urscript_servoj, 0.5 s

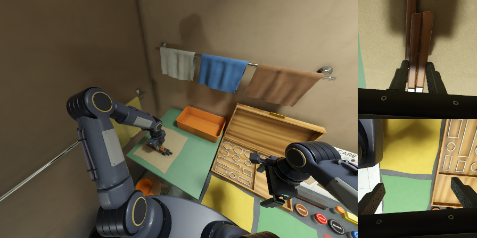R joints -21 -15 -9 127 -23 73 -66, 260 -241 252, 0 0 -100, 100 -7 0, 110. L joints 14 36 7 110 -41 39 -80, 432 259 46, 0 0 -100, 97 -26 0, 28. Torso joints 579. Base. Head 15 45. Camera 50 21 736, 68 18 -71, 26 -97 0
servoj([-0.3646, -0.2643, -0.1650, 2.2252, -0.3998, 1.2744, -1.1583]) # right
rq_move(0) # right
servoj([0.2462, 0.6221, 0.1291, 1.9171, -0.7081, 0.6770, -1.4036]) # left
rq_move(189) # left
set_torso([0.579])
set_base([0.000, 0.000, 0.0000])
set_head([0.2602, 0.7865])

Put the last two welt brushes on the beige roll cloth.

servoj([-0.3647, -0.2655, -0.1646, 2.2259, -0.4000, 1.2747, -1.1579]) # right
servoj([0.2519, 0.6652, 0.1048, 1.9122, -0.7367, 0.6324, -1.3908]) # left
rq_move(198) # left
set_head([0.2631, 0.7861])
